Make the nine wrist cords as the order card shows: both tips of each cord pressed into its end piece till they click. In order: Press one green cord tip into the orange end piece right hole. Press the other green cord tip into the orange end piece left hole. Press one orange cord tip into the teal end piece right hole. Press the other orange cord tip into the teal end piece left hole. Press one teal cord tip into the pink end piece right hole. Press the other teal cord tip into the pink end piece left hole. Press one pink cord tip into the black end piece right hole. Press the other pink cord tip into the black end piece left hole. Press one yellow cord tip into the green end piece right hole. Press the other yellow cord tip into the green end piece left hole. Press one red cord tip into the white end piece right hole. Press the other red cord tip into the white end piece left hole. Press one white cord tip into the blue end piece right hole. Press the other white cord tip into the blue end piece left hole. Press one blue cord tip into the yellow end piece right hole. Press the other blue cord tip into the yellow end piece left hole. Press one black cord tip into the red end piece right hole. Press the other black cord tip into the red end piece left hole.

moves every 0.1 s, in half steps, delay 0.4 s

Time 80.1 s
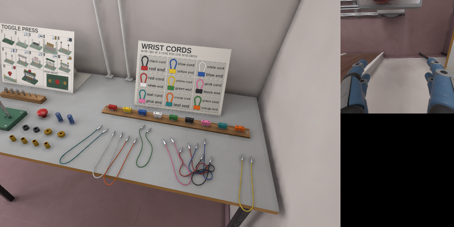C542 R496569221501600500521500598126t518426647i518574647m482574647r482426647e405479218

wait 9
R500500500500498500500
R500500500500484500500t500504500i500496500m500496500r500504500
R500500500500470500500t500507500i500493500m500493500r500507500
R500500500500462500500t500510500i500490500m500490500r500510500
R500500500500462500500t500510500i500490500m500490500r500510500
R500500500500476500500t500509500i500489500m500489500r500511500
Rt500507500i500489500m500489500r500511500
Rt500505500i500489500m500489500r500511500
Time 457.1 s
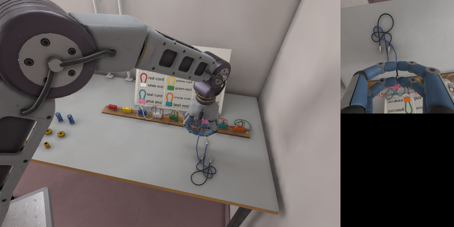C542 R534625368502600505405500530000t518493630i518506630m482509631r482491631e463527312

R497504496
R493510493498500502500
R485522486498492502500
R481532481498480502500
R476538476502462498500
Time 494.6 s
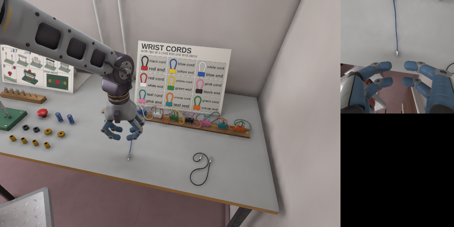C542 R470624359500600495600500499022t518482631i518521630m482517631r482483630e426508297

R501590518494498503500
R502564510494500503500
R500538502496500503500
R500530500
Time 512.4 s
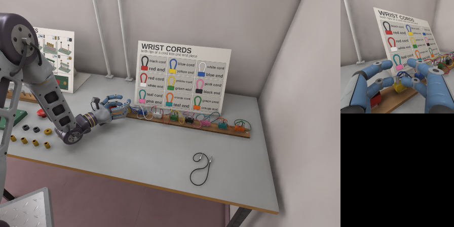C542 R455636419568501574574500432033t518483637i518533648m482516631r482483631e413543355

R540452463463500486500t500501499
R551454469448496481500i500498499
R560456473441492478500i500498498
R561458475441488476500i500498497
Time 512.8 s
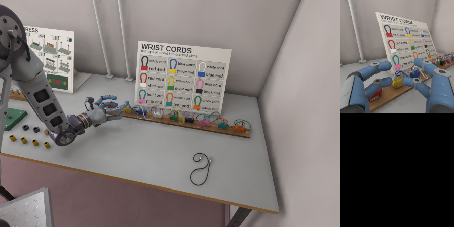C542 R454631413567503574574496433047t518482631i518545647m482518631r482482631e411538351

R563460475441486476500i500498497
R564466473441482474500i500498496
R568472470441480474500i500498496
R568478468441476474500i500497496
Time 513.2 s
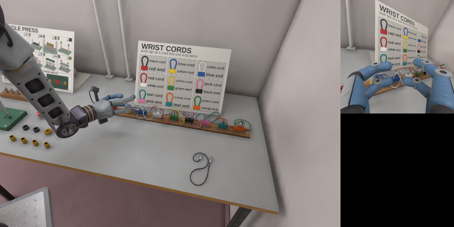C542 R464623406566520572573463443044t518483631i518543645m482518631r482482630e417523333

R567482466441474474500i500498496
R569488464441470476500i500497496
R569492464441466476500i500498496
R569496462441462476500i500497496
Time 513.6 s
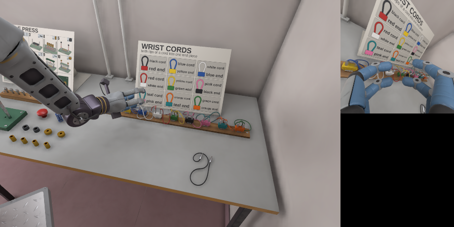C542 R477617401563537568568432474040t518483631i518540641m482518631r482482630e422513315

R565498463436454470500i500498497
R565502463434448469500i500497497
R557502468447458485500i500498496
R550502473465478506500i500497497
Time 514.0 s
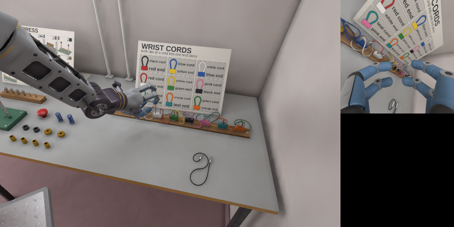C542 R491615393557553563555419519037t518483631i518536636m482518631r482482630e426509303

R546502474474490517500
R551506469465472500500i500497499
R559510464456446477500i500497500
R562510461453432474500i500497500
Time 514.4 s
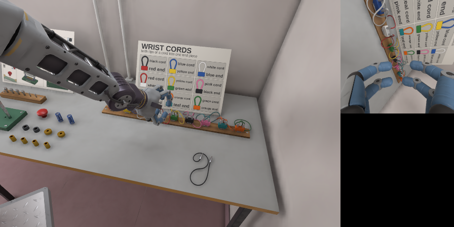C542 R503616386547569554531429563033t518483631i518532632m482518631r482482630e429508298

R564510461452432482500i500497500
R566510460452434490500i500497500
R569510462452434494500i500497500
R569510462455432498500i500497500
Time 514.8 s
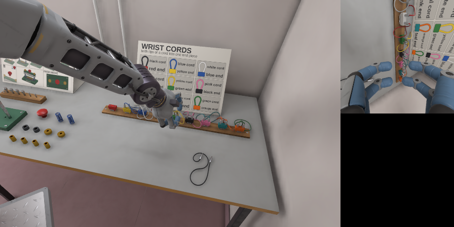C542 R513617380539580546509448585030t518483631i518530631m482518631r482482630e435510298

R567512462458430501500i500497500
R566512460460428505500i500497500
R567512462463428508500i500497500
R563510465469432509500i500497500
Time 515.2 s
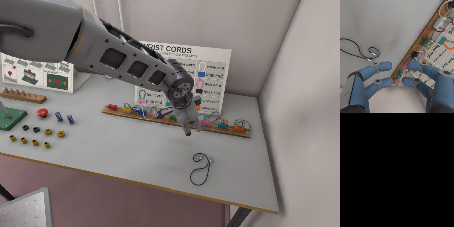C542 R527619371526591532464478591027t518483631i518526631m482518631r482482630e445513300

R555510468473438511500i500497500
R542508474481454507500i500497500
R528506485487470506500i500496500
R513502492494484503500
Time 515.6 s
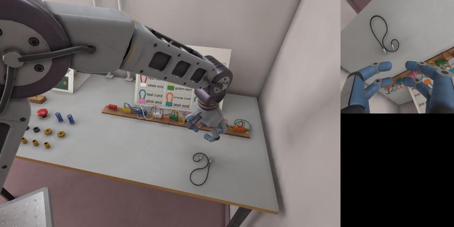C542 R539622363510598515424498565024t518483631i518523630m482518631r482482630e459522305

hold
hold
R500500502i500499500
hold
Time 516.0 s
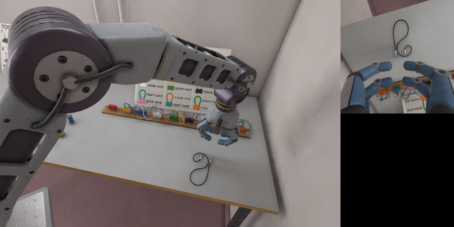C542 R547623358502600505408500540020t518483631i518519630m482518631r482482630e469530308

hold
R499514496500498498500
R500532490501498496500
R501560480503496493500
R499584472503496493500
R499600472502496498500
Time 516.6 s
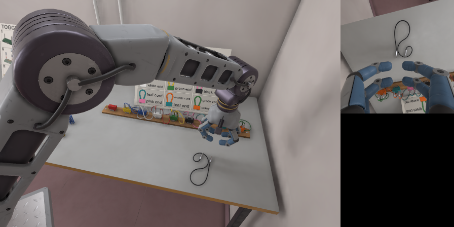C542 R547623358502600505408500539018t518483631i518517630m482518631r482482630e470530308

R500600476498498502500
R502576486497500505500
R501550494497500505500
R500532500
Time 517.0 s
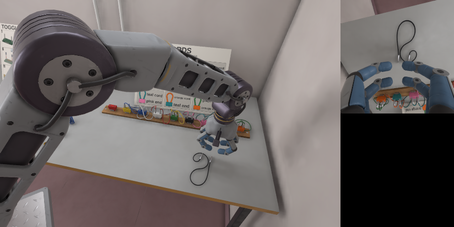C542 R547634354505600506407503536018t518483631i518517630m482518631r482482630e471531307

R500528500
R500520500
R502514500
R506506499
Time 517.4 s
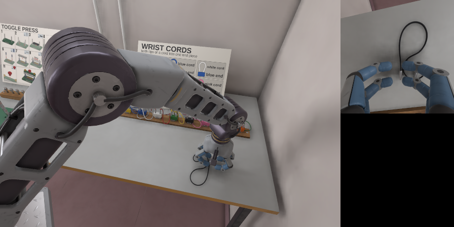C542 R547650351503600505407501535018t518483631i518517630m482518631r482482630e477537309

R513506496
R517506493i500500501
R517506493
R517506493m500499500
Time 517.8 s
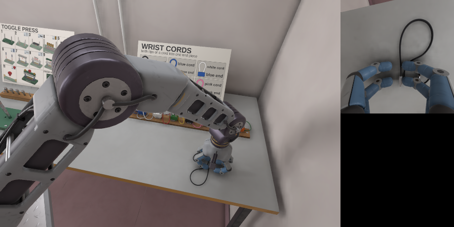C542 R547654351502600505406500535018t518483631i518517630m482517631r482482630e478539310

R517506493i500500502
R511506494
R504506497
R496506501500500500500
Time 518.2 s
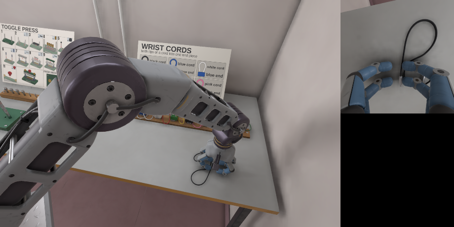C542 R550654350502600505406500535018t518483630i518517630m482518630r482482630e480540309

R492506501i500500502m500500501
R492508501
R494512501m500501501
Ri500503503
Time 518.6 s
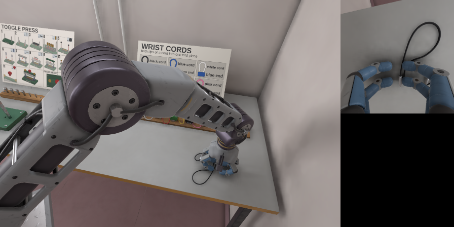C542 R552654349502600505407500535018t518483630i518517630m482517630r482482630e481541309

Ri500504503m500502501
Ri500505504
Ri500506504m500503502
Ri500507504
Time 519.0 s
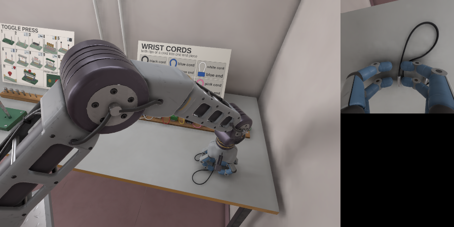C542 R551654350502600505407500536015t518483630i518514629m482516630r482482630e480540309

Rt500503501i500499502m500498501r500503500
R498510498t500505501i500497502m500496501r500505501
Ri500497501r500505500
R500508500t500504500i500496501m500496500r500505500
Rt500503500i500496501m500496500r500505499
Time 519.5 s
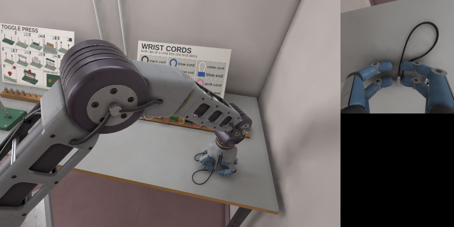C542 R551654350502600505406500535015t518483630i518514629m482516630r482482630e480541309

Rt500503500m500496500r500505500
R500508498t500503501i500497502m500496501r500505500
Rt500503501i500497502m500501501r500500501
Rt500504501i500497502r500499500
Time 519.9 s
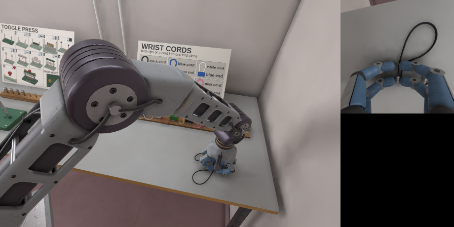C542 R551654350502600505406500535007t518488630i518511629m482512630r482487631e480540309

Rt500504500i500496501
Rt500504500i500496501
Rt500505500i500501501
Rt500501498i500498499m500498499r500503498
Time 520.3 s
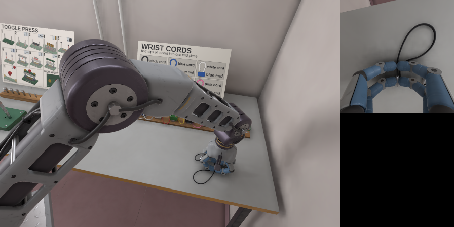C542 R551654350502600505407500535000t518492631i518507629m482509630r482490631e480540309

Rt500504497i500494497m500494497r500507497
Ri500492497m500493497r500508497
Ri500494498m500494498r500506498
Rt500504497i500493497m500494497r500507496
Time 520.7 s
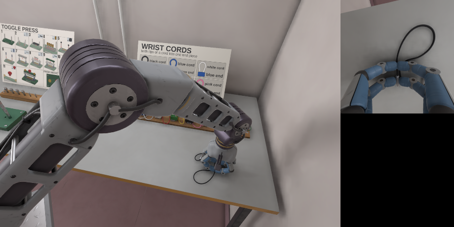C542 R551654350502600504407500536000t518494632i518507630m482510630r482490631e480540309

Rr500507496
hold
hold
R500506498
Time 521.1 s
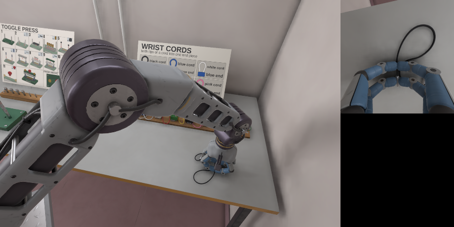C542 R551654350502600505407500536000t518494631i518506630m482510630r482491631e480540309

R500502498
R500496498
R500490498i500494498
R500490500
hold
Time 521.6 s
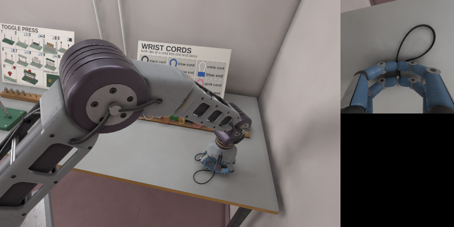C542 R551654350502600505407500536000t518494631i518506629m482510630r482491630e480540309

hold
hold
R500490500t500510494i500487492m500486492r500514492
R500482500t500512491i500484489m500483489r500517489
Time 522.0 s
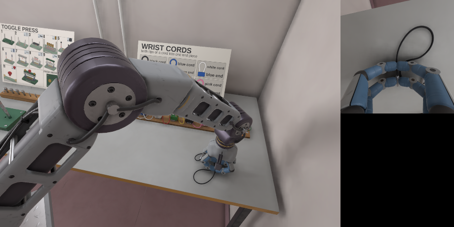C542 R551653350502600505407500536000t518493631i518506630m482510630r482491630e480540309

R500474500i500484489
R500472500t500512491i500483489m500482488r500519488
R500468500i500483488m500481488r500519487
R500466500t500513490i500482487m500480487r500520486
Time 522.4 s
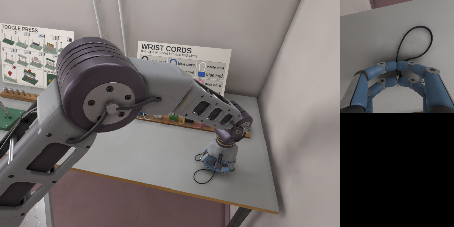C542 R551652350502600505407500535000t518494631i518505629m482510630r482491631e480539309

R500466500t500514490i500481487m500479486
R500464500t500514489i500480486m500479485r500521485
R500466500i500480485m500478484r500522484
R500466500t500515488i500479484m500477484r500523483
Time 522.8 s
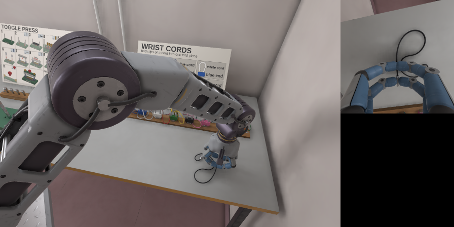C542 R551646350502600505407500535000t518494631i518505630m482510630r482491631e478537308

R500468500i500478484m500477483
R500468500t500516487i500478483m500476482r500524482
R500470500i500477482r500525481
R500472500t500517486m500475481r500525480
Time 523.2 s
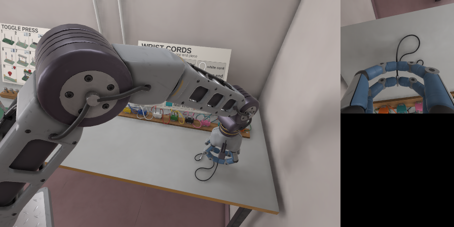C542 R551639350502600505406500535000t518495631i518505630m482509630r482491631e475534307

R500476502i500476481m500474480r500526480
R500480502t500518486i500475480r500527479
R500484500t501518485i500475479m500473479r500527478
R500488500i500474478m500473478r500528477
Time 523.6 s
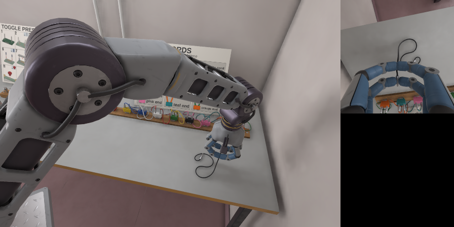C542 R551632350502600505406500535000t518495631i518505630m482509631r482491631e474532306

R500494500t500519484m500472477r500528476
R500498500i500473477r500529476
Ri500472476m500471476r500529475
Rt500519484i500472475m500470475r500530474
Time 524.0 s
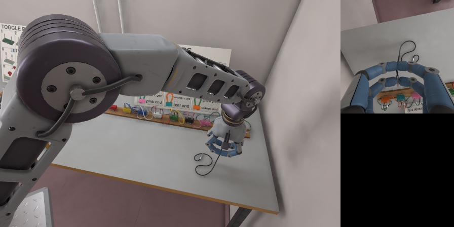C542 R551628350502600505406500535000t519495631i518505630m482509631r482491631e472531305

Ri500471475
hold
Rt500516498i500488499m500470474
Rt500498509i500507506
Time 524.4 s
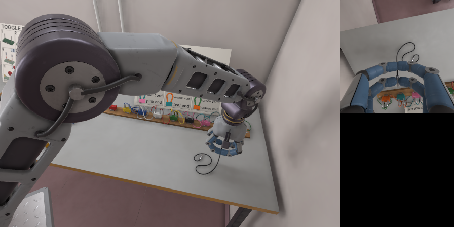C542 R551628350502600505406500535000t518496630i518505630m482510631r482491631e472531305

Rt500494508i500507506
Rt501492505i500508506
Ri500506505
Ri500506504
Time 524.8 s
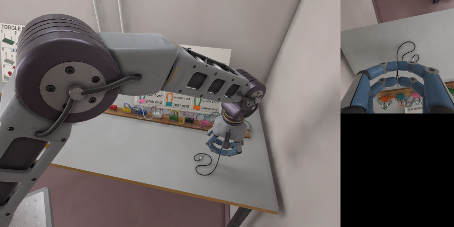C542 R551628350502600505407500535000t518497634i518507633m482509631r482491631e472531305

Rt500499501i500506504
Ri500506504
hold
hold
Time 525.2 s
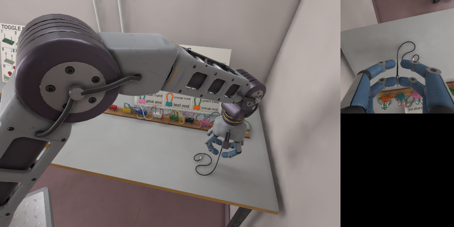C542 R551628350502600505406500535009t519490640i518515640m482509631r482491631e472531305

R492474501504510497500
R480444501507526493500
R468412501512550490500
R462398501518572489500
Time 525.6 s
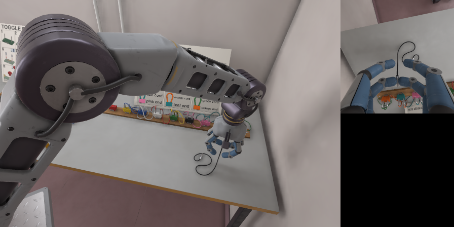C542 R551628350502600505406500535016t519489641i518521644m482509631r482491631e472531305

R461374497526582487500
R465362496532586486500
R475360496538586487500
R484366501541584491500
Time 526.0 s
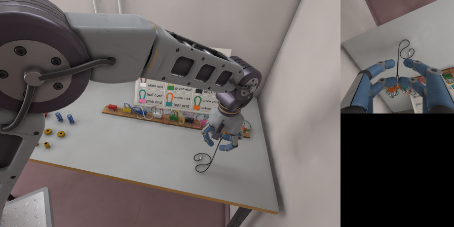C542 R547616350509599510418502557016t519489641i518522644m482509631r482491631e465525302

R489376508546580494500
R489388518548576498500
R490404522551574503500
R490420526552572509500
